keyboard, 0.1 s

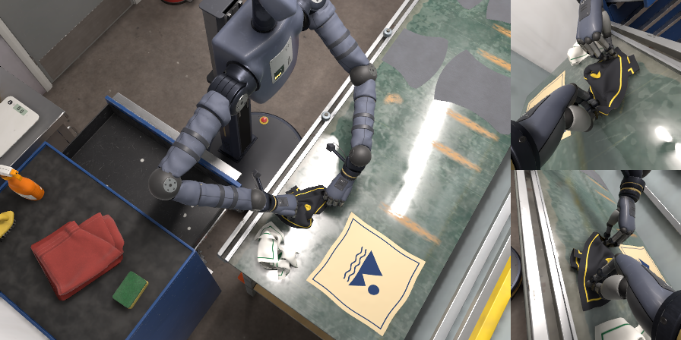R 87 1564 497, 5 100 1, 98 -5 17, 0, tips 15 48 123, 25 47 125, 4 47 125, -12 47 121, -28 49 109. L 252 1567 541, -1 100 -1, 60 2 80, 0, tips 14 -54 118, 23 -60 125, 3 -58 125, -12 -53 121, -27 -55 109. Base. Camera 1581, -1 92 38, 100 2 0

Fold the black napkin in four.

R> r4
